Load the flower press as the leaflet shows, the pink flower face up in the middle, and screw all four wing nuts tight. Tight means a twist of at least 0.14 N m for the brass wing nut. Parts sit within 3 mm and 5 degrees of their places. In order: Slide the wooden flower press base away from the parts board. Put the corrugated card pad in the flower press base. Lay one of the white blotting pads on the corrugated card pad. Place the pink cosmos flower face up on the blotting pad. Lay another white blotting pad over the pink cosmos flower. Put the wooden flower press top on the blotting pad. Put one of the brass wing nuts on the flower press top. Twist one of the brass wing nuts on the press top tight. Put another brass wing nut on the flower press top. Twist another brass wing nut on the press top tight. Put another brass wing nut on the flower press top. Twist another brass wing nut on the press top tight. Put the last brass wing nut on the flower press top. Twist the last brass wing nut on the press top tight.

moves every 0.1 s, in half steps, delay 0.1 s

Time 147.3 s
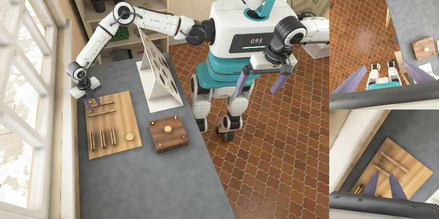C554 R404718407501600500577500564036e456617450 L583651376500600500400500492128e655596395

R472510511499518502500
hold
hold
hold
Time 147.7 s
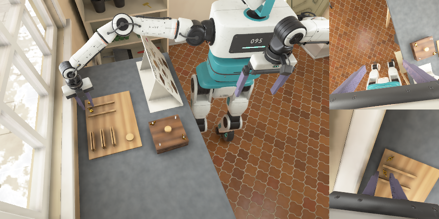C554 R395721411500600499588500547036e455624447 L583651376500600500400500492128e655596395

hold
hold
R499500498
hold
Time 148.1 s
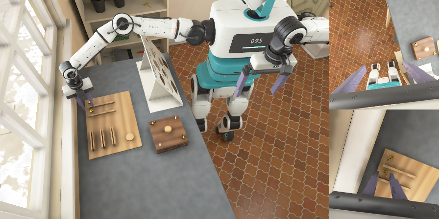C554 R395721411500600499588501548036e455624447 L583651376500600500400500492128e655596395

hold
hold
R506516502500496500494
R510532501502494501500
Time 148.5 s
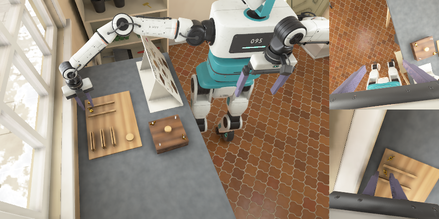C554 R395721410500600499588501548036e455624447 L583651376500600500400500492128e655596395

R506536500
R502532499
R500528500
R500526500
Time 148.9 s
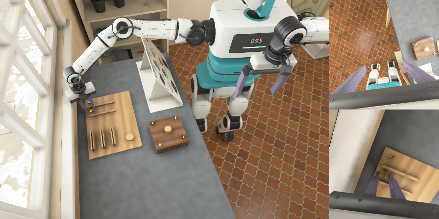C554 R396729410499600500586500550030e454627446 L583651376500600500400500492128e655596395

R500516500
hold
R500500500
R500500500500500500470
R500500500
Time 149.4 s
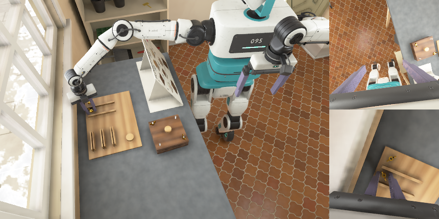C554 R396732410499600500587500550030e454630445 L583651376500600500400500492128e655596395

hold
hold
hold
hold
hold
